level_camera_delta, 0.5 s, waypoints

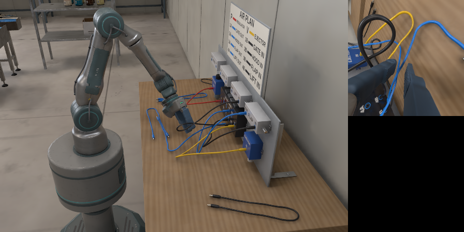R 60 795 1247, 46 76 -46, -41 65 64, 24. Base. Camera 1663, -1 50 87, 100 1 0

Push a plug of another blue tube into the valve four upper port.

R520525478501499500496 B500500500
